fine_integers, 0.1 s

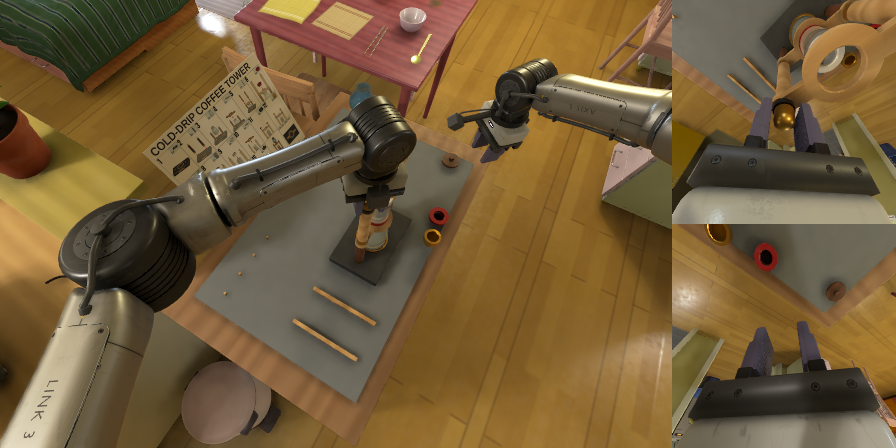R 600 -459 255, 0 0 -100, 100 1 0, 33. L 496 -148 329, 0 0 -100, -8 -100 0, 30. Base. Head -15 63. Camera 221 -16 838, 43 -11 -89, -25 -97 0
59952,-45922,25517,22033,22324,6,3288,49646,-14760,32943,31369,-1200,23,2970,0,0,0,-2551,11051

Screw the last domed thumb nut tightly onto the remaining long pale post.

59962,-45934,25555,22069,22312,13,3288,49644,-14762,32943,30732,6426,31,2969,0,-4,1,-2522,11045
